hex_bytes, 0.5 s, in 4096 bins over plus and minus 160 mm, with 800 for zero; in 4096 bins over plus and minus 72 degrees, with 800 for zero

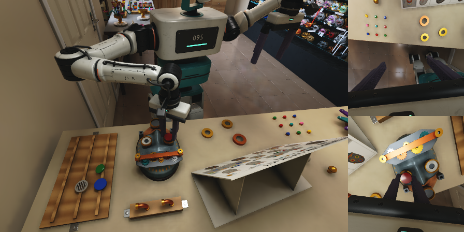R -1 502 400, 0 100 0, -92 0 39, 35. L 404 296 662, 0 100 0, -93 0 -38, 128. Base. Camera 610, 3 70 71, 100 -4 0

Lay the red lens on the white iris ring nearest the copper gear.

7FF7FD8398008008009C8800800800800800800000800800800
